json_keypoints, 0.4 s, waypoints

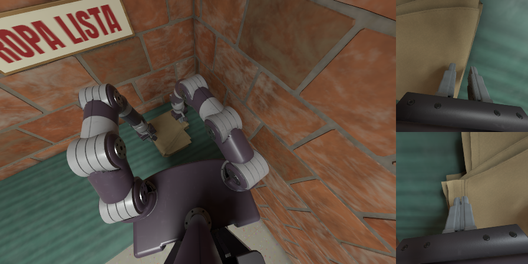R 516 -19 875, 1 0 -100, -46 89 0, 2. L 428 185 869, 3 -5 -100, -42 91 -6, 26. Base. Camera 6 -14 1653, 45 -11 -89, -24 -97 0
{"right": {"points": [514.3, -19.6, 995.4, 520.8, -28.8, 875.4, 510.6, -9.3, 875.4]}, "left": {"points": [424.2, 191.8, 988.9, 418.4, 206.0, 867.7, 437.6, 164.6, 870.5]}, "base": [0.0, 0.0, 0.000]}

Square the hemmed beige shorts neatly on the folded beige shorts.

{"right": {"points": [514.1, -19.5, 995.5, 521.5, -30.5, 875.5, 509.4, -7.4, 875.5]}, "left": {"points": [450.5, 189.4, 1001.9, 443.8, 206.9, 881.7, 460.3, 171.5, 882.0]}, "base": [0.0, -0.1, 0.000]}
